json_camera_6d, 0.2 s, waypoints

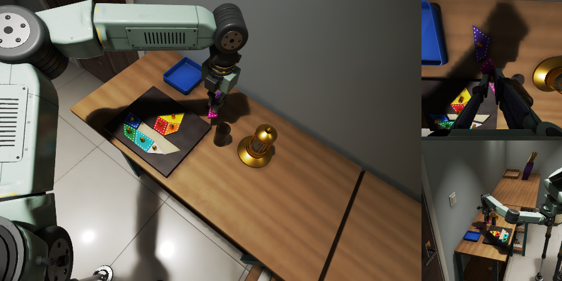R 12 -113 653, -10 46 89, 81 55 -19, 10. Base. Camera 603, 10 -47 -88
{"arm": {"position": [0.012, -0.113, 0.653], "rotation": [0.575, -0.700, 0.423, 0.812, 0.550, -0.194], "gripper": 0.010}, "base": [0.000, 0.000, 0.000]}

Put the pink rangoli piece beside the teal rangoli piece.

{"arm": {"position": [-0.043, -0.098, 0.639], "rotation": [0.295, -0.830, 0.473, 0.950, 0.307, -0.054], "gripper": 0.006}, "base": [0.000, 0.000, 0.000]}
